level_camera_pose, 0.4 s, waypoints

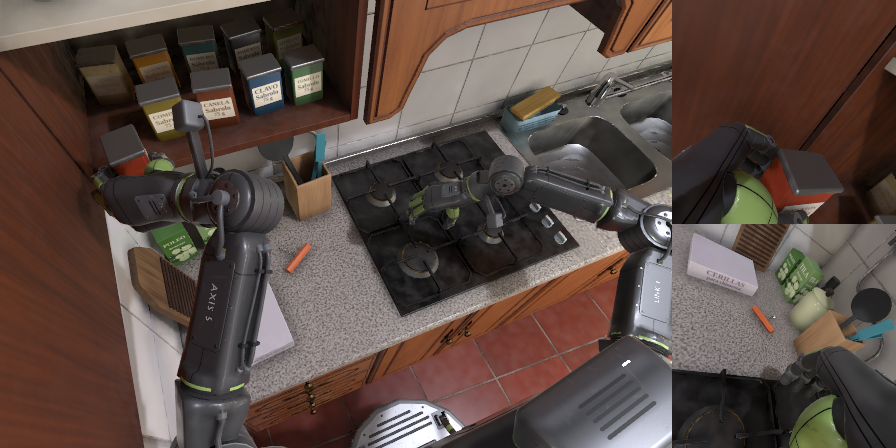R 251 825 526, -6 100 1, -99 -6 14, 70, tips 15 4 125, 21 89 125, 4 89 125, -13 89 121, -28 92 108. L -270 428 357, -44 43 79, 87 -1 49, 37, tips 16 -18 124, 21 -71 125, 4 -70 125, -13 -70 121, -28 -69 109. Camera 1015, 2 85 53, 100 -2 0
R563706381494600501401494514070t500500500i500500500m500500500r500500500l500500500 L432607339456543579587499549037t500500500i500500500m500500500r500500500l500500500

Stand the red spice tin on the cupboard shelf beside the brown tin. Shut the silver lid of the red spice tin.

R563706381494600501401494514069 L426608349457540581589502546022t500481496i500509498m500505498r500502500l501501500
